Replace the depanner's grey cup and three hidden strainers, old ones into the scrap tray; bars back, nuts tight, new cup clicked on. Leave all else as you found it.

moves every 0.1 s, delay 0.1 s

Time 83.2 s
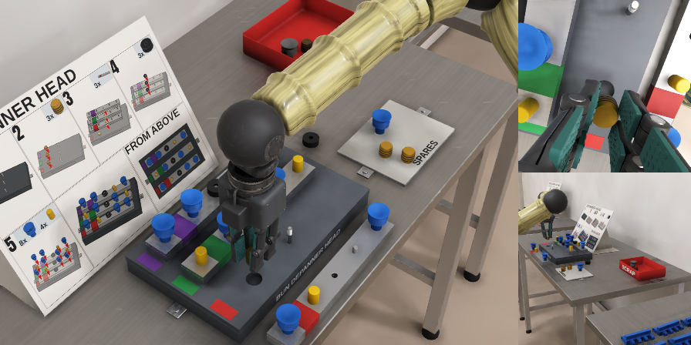C544 R504735438501600500581500441021e590665522

R501510500
hold
R500500500
hold
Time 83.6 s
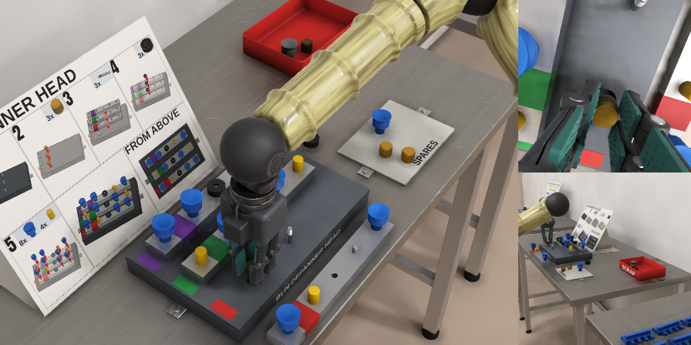C544 R504739438500600500581500441021e589666522

hold
R500504500
R499508500
R499508500
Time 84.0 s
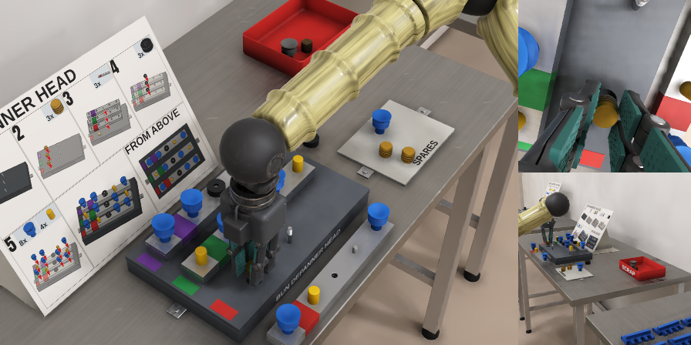C544 R504741438500600500581500441021e589667522

R499506500
R500506500
R500508500
hold
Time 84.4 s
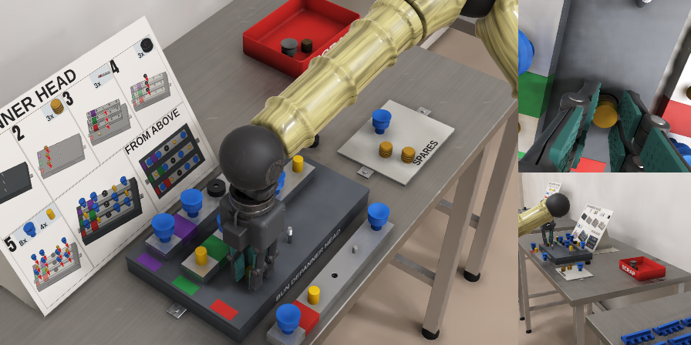C544 R503744438500600500581500441021e588668522

hold
hold
R500500499500500500514
hold
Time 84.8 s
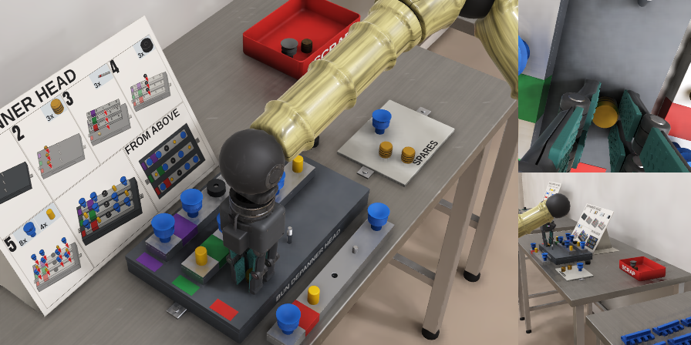C544 R503744438500600500581500441022e588668522

hold
hold
R500493500
R500481500e504495500
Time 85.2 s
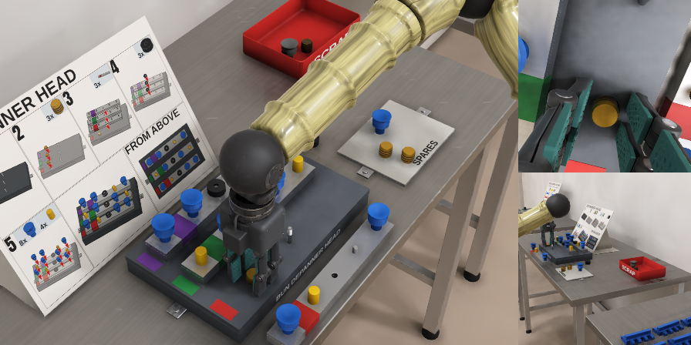C544 R503743438500600500581500441035e588667522

R503467500500500500521e508490499
R506456501e512485498
R519459503e521486503
R538475506e533492513
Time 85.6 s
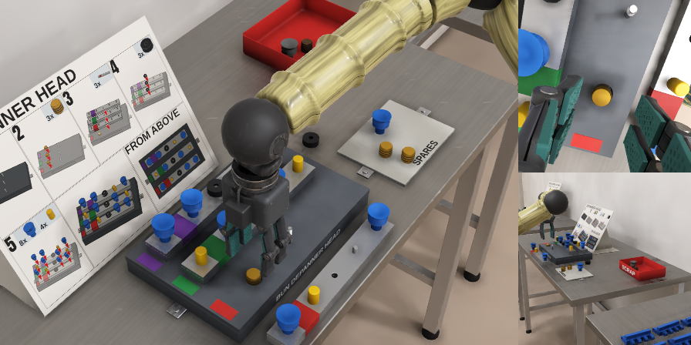C544 R507727439500600500581500441056e594662523

R552490510e541499520
R557498511e544504522
R551509509e538509520
R538524506e525514517
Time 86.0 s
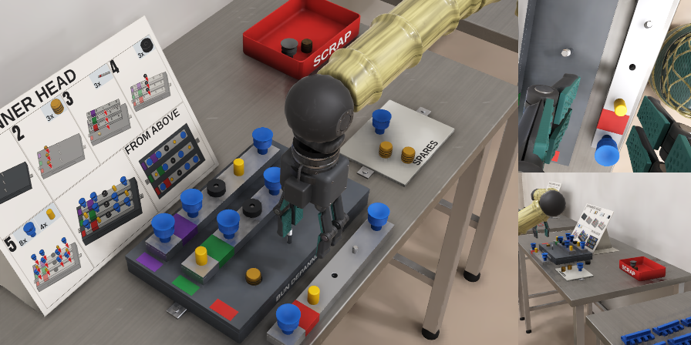C544 R531727444499600500581501441056e612663531

R522533504e511514512
R509530502e500511506
R502520499e496507503
hold
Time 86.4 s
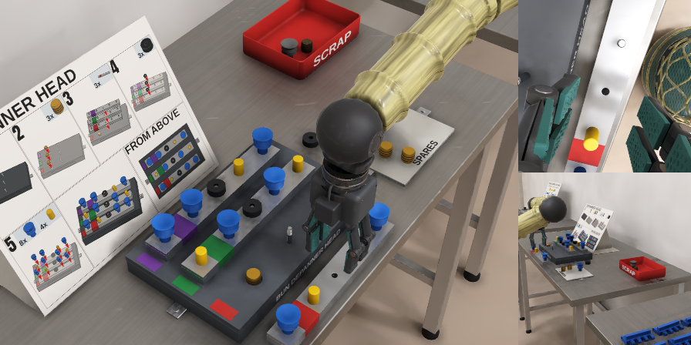C544 R535738444500600500581500441056e614668535

hold
hold
R501500500
hold
R501500500
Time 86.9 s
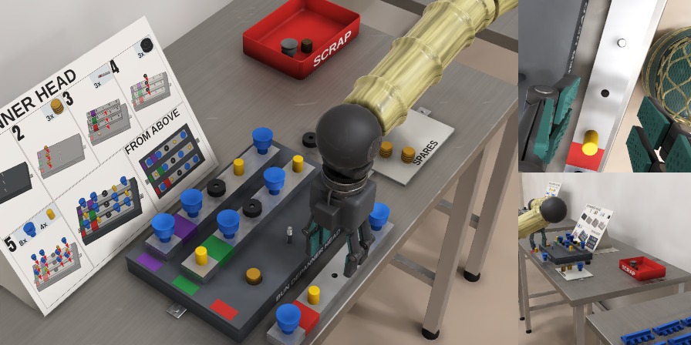C544 R535738445500600500581500441056e614668535

R501500500
hold
hold
hold
R500512499
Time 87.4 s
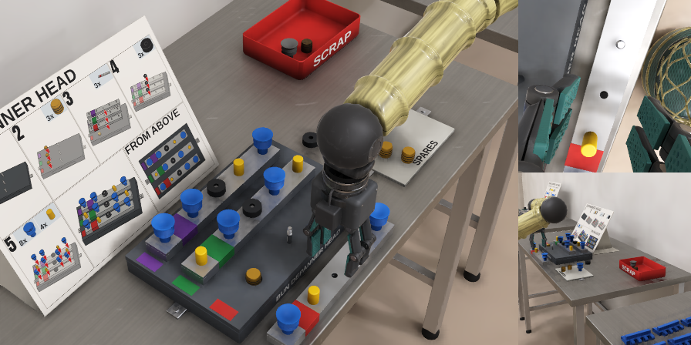C544 R536738445500600500581500441056e615668535

R499524499500499500500
R499530500e492512503
R499528500e493513504
R500522500e495510503
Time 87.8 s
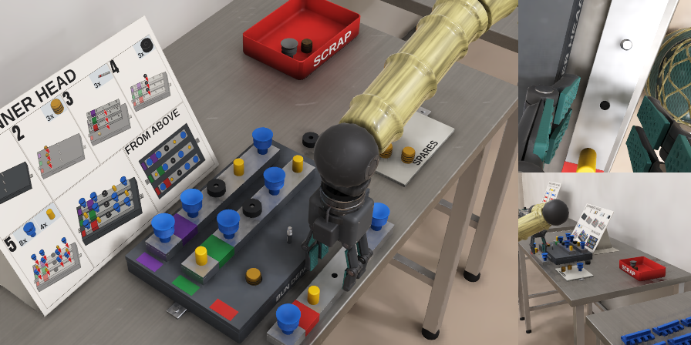C544 R535751445501600500582499442056e611673536

R500515500
R500508500
hold
hold
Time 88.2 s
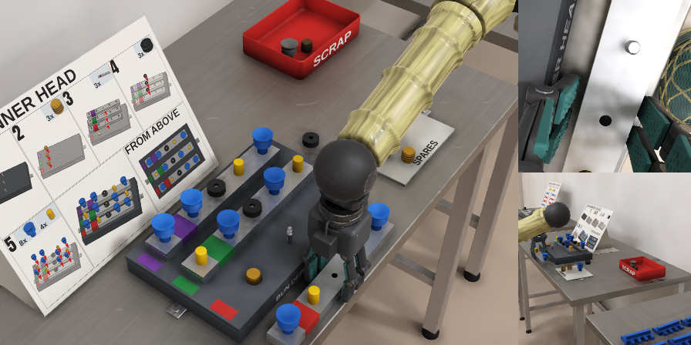C544 R535754445500600500582500442056e611674537

R500499499
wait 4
R499499499
hold
hold
hold
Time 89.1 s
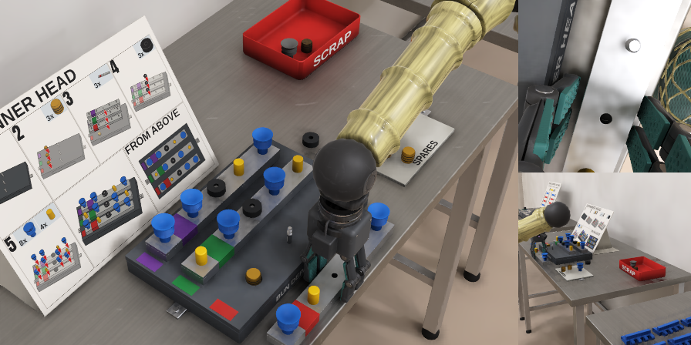C544 R535754444500600500582500442056e610674536

R500500500500500500475
hold
hold
hold
R500492499
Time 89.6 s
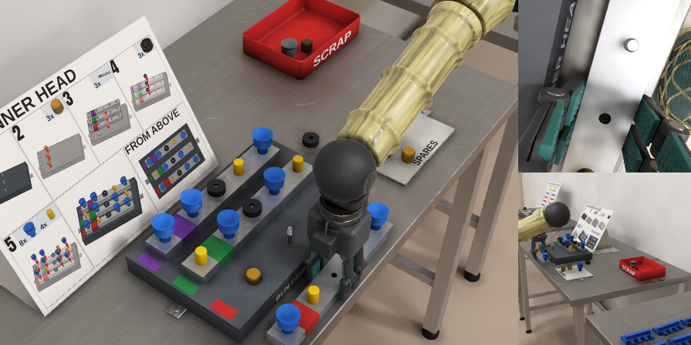C544 R535754445500600500582500442044e610674536

R500479499
R501462499e509487497
R501447499e512483496
R491450506e508485495
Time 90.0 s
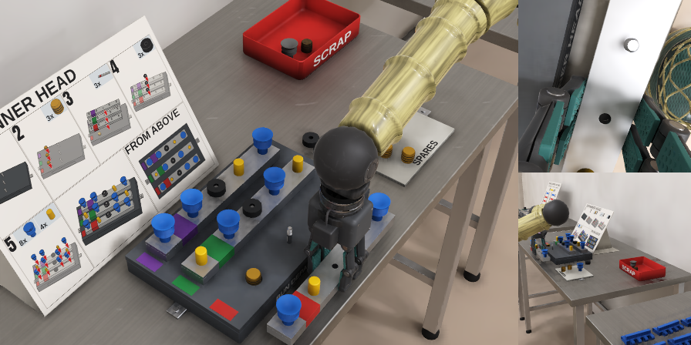C544 R535743444500600500582500442044e614669535

R474465518e500493496
R462482526e493501498
R461494528500501500500e490504499
R470501521e490505499
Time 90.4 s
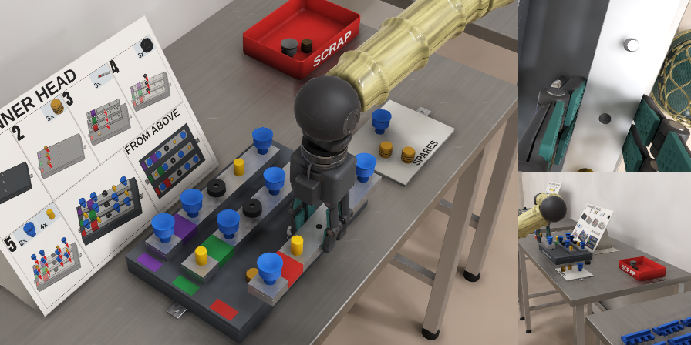C544 R522730454501600499581499442044e612668534

R483507511
R494508504
hold
hold
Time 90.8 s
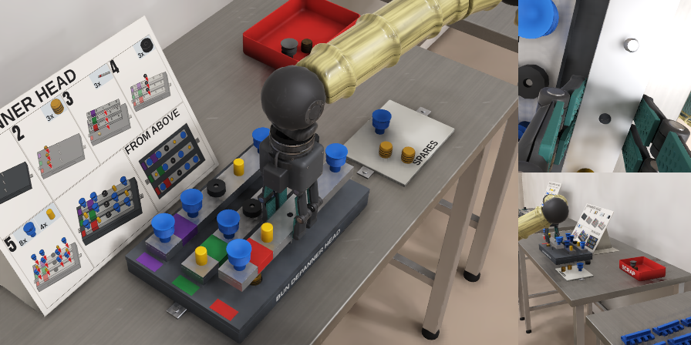C544 R517733457500600500581500442044e610670534

R500498499
hold
R500501499
R500504499
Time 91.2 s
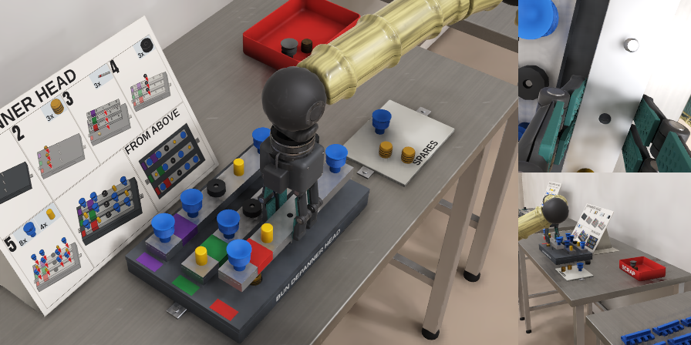C544 R517733457500600500581500442044e610670534

R500506499
R500506499
R500507499
R500510499
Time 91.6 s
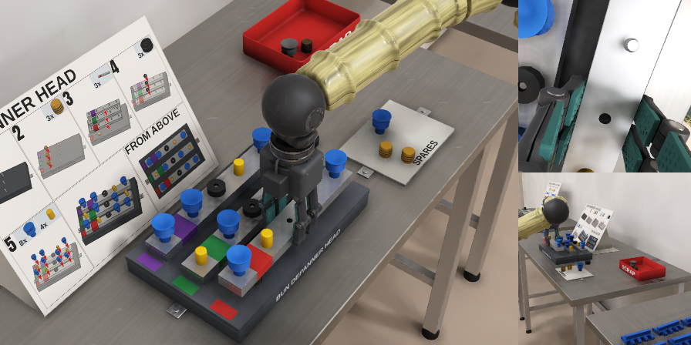C544 R517737457500600500581500442044e609671534

R501509499
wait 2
R500501500
hold
R500500500
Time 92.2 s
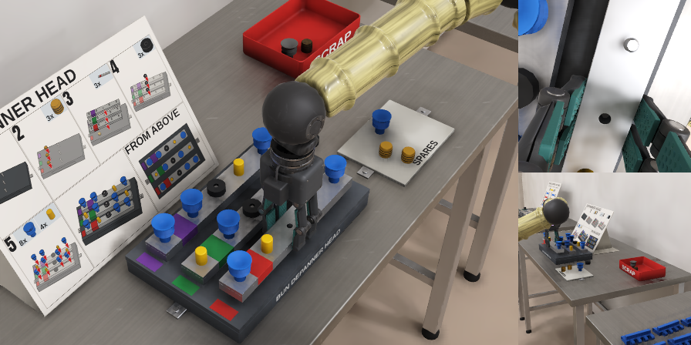C544 R517739457500600500581500442044e609671535

R500497500
R500495500
hold
R500499499
R500503499e498504502
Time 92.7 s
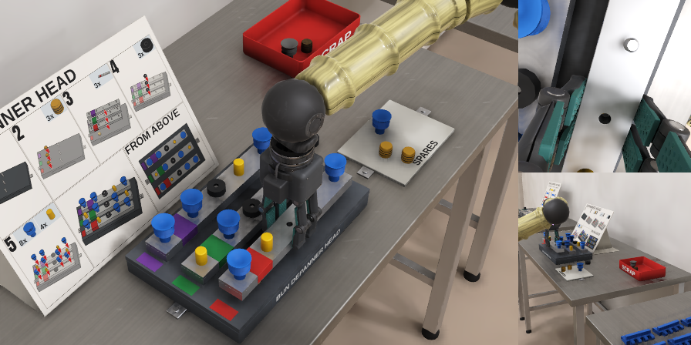C544 R517738457500600500581500442044e609671534

R500503499
hold
hold
R499498499
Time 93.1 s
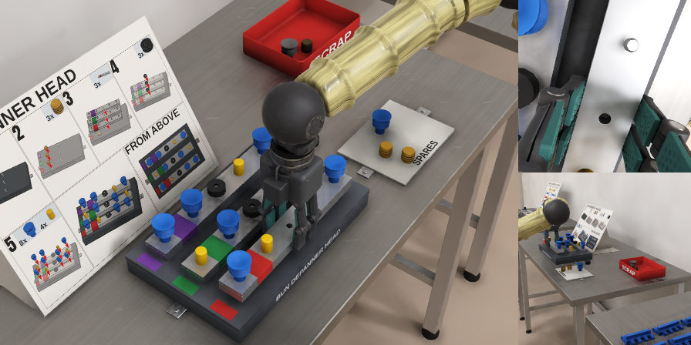C544 R517739457500600500581500442044e609672535

R499496499
R499495499
R499496498
R499500498
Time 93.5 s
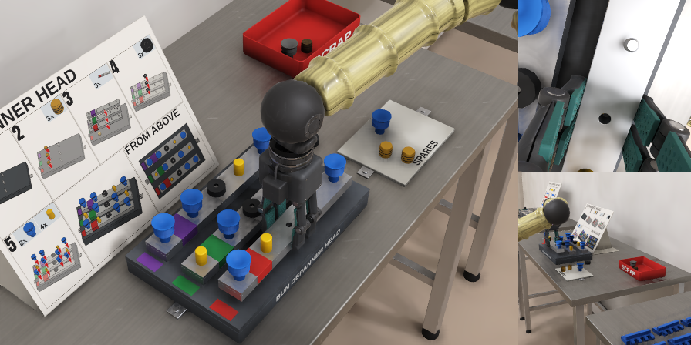C544 R517738457500600500581500442044e609671535

R499503498
hold
R499501498
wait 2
R500498499
R500496499
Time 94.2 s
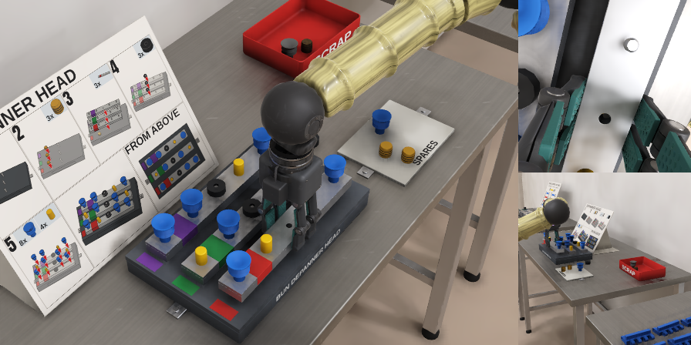C544 R517739457500600500581500442044e609671535

R501495499
R500496499
R500500499
R500504500
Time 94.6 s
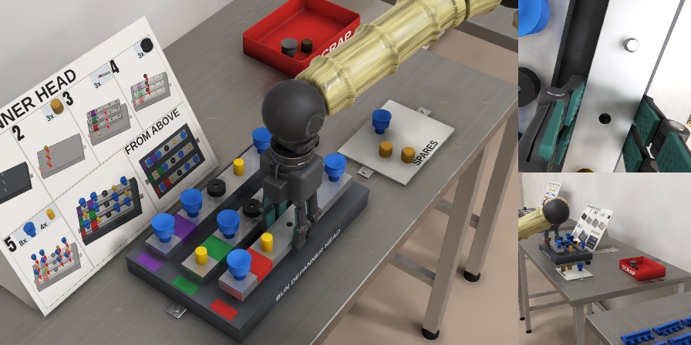C544 R517738457500600500581500442044e609671535

hold
hold
R499498499
R499496498
R499495498
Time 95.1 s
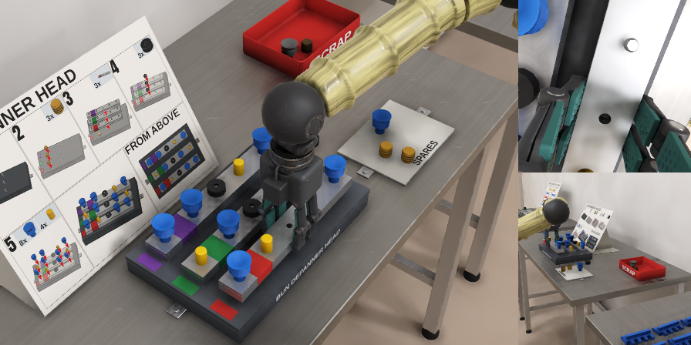C544 R517739457500600500581500442044e609671534

R499496498
R499500498
R499503498
hold
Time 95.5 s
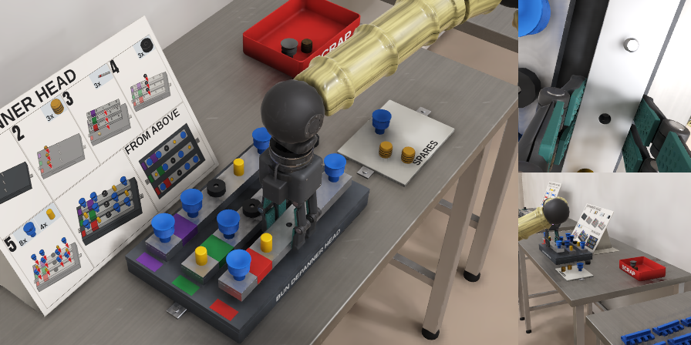C544 R517739457500600500581500442044e609671534

hold
R499498498
R499496498e500502501
R499495498
R499496498
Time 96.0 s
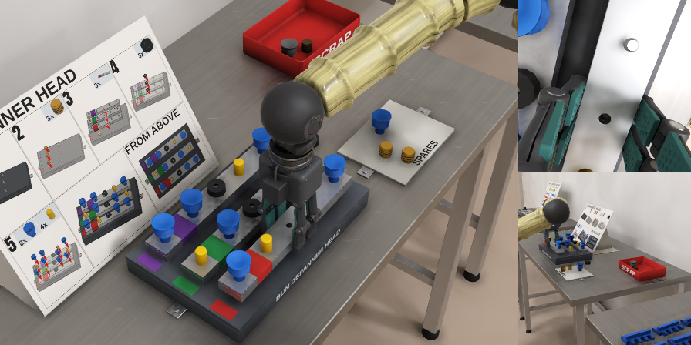C544 R517738457501600500581500442044e609671535

R499499498
R499502498
R499503498
hold
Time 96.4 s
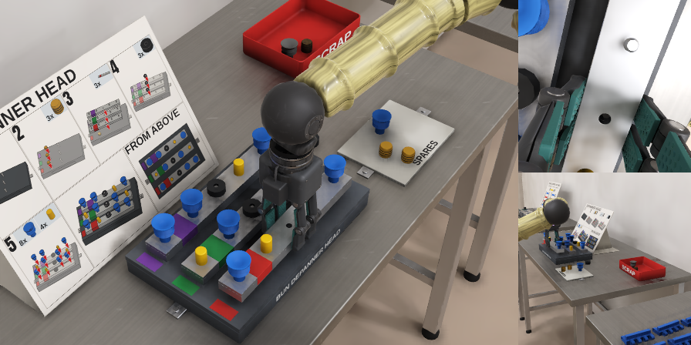C544 R517739457500600500581500442044e609671535

hold
R500498499
R500496499
R500495499
R500496499
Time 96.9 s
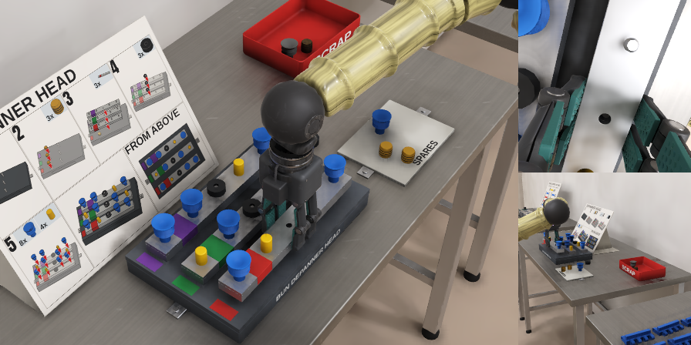C544 R517738457500600500581500442044e609671535

R500500499
R500503499
R500503499
hold
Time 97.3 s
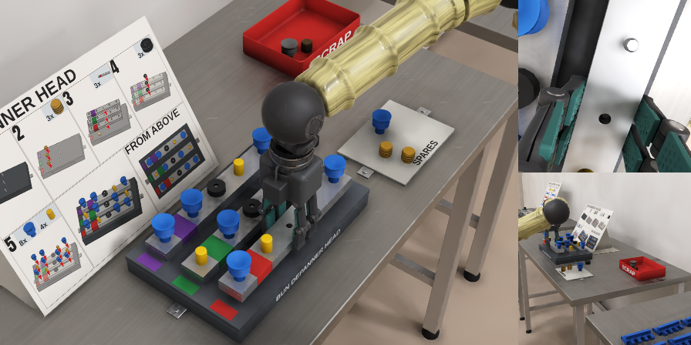C544 R517739457500600500581500442044e609671535

hold
R500498499
R499496498
R499495498
R499496498
R499500498
R499503498
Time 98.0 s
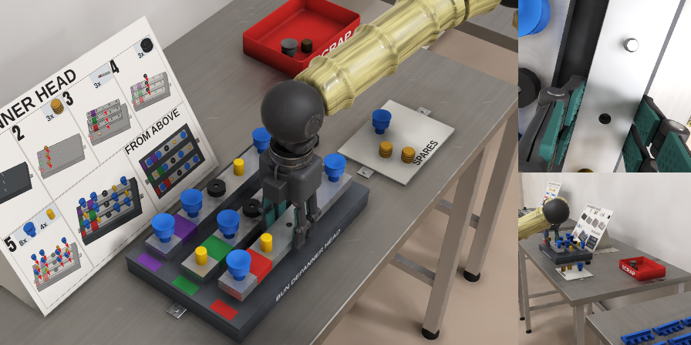C544 R517738457500600500581500442044e609671534

hold
hold
R500498499
R501496500e502503502
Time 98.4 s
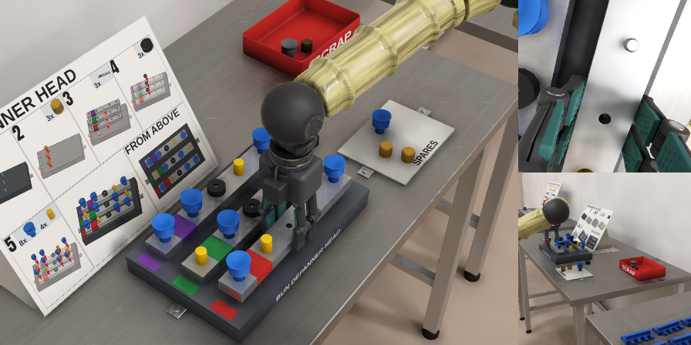C544 R517739457500600500581500442044e609671534

R502495500
hold
R500498500
hold
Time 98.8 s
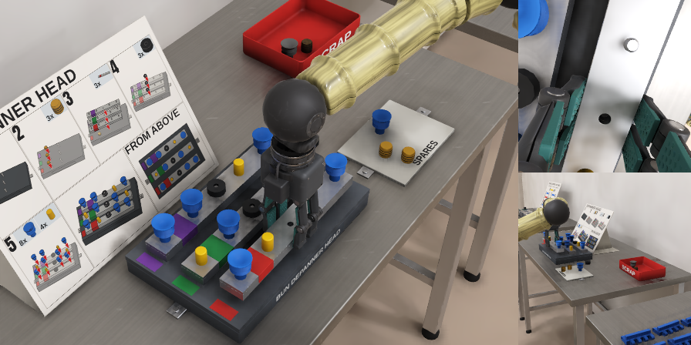C544 R517738457500600500581500442044e609672535

hold
hold
R500501499
R500503499
R500502500
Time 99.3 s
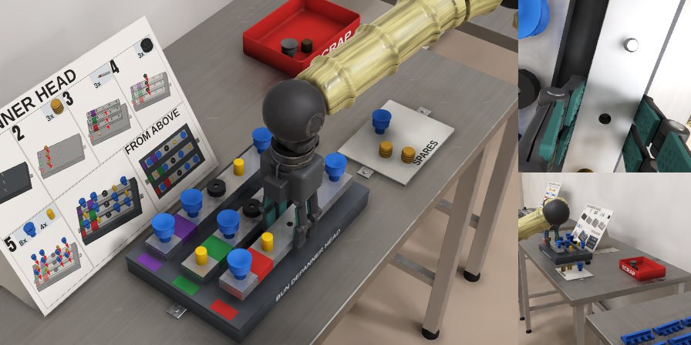C544 R517739457500600500581500442044e609672535

R500500500
hold
hold
R500502499
